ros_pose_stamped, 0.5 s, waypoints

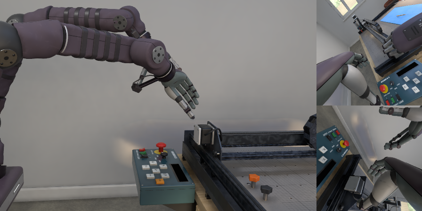R 751 -12 947, 61 -9 -78, 19 98 4, 83, tips 15 -7 139, 21 91 141, 4 91 141, -12 93 136, -27 95 121. L 671 152 1013, 0 0 -100, -100 0 0, 114, tips 15 24 137, 21 -109 141, 4 -109 140, -13 -110 136, -28 -111 118. Camera 499 -970 1156, 15 97 -19, 99 -15 3
right_pose: {position: {x: 0.7513, y: -0.0123, z: 0.9473}, orientation: {x: 0.097, y: 0.939, z: -0.013, w: 0.328}}
right_gripper: {position: 0.0834}
right_thumb: {thumb_x: 0.0151, thumb_y: -0.0073, thumb_z: 0.1394}
right_index: {index_x: 0.0210, index_y: 0.0910, index_z: 0.1407}
right_middle: {middle_x: 0.0040, middle_y: 0.0913, middle_z: 0.1406}
right_ring: {ring_x: -0.0125, ring_y: 0.0926, ring_z: 0.1359}
right_little: {little_x: -0.0274, little_y: 0.0948, little_z: 0.1207}
left_pose: {position: {x: 0.6711, y: 0.1520, z: 1.0132}, orientation: {x: 0.707, y: -0.707, z: 0.000, w: 0.000}}
left_gripper: {position: 0.1142}
left_thumb: {thumb_x: 0.0151, thumb_y: 0.0244, thumb_z: 0.1374}
left_index: {index_x: 0.0210, index_y: -0.1092, index_z: 0.1406}
left_middle: {middle_x: 0.0040, middle_y: -0.1093, middle_z: 0.1405}
left_ring: {ring_x: -0.0125, ring_y: -0.1100, ring_z: 0.1359}
left_little: {little_x: -0.0281, little_y: -0.1111, little_z: 0.1181}

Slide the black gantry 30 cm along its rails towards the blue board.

right_pose: {position: {x: 0.7878, y: -0.0024, z: 0.8790}, orientation: {x: 0.023, y: 0.934, z: -0.010, w: 0.355}}
right_gripper: {position: 0.0837}
right_thumb: {thumb_x: 0.0152, thumb_y: -0.0083, thumb_z: 0.1396}
right_index: {index_x: 0.0209, index_y: 0.0911, index_z: 0.1407}
right_middle: {middle_x: 0.0040, middle_y: 0.0914, middle_z: 0.1406}
right_ring: {ring_x: -0.0125, ring_y: 0.0927, ring_z: 0.1359}
right_little: {little_x: -0.0272, little_y: 0.0943, little_z: 0.1208}
left_pose: {position: {x: 0.6701, y: 0.1521, z: 1.0132}, orientation: {x: 0.707, y: -0.707, z: 0.000, w: 0.000}}
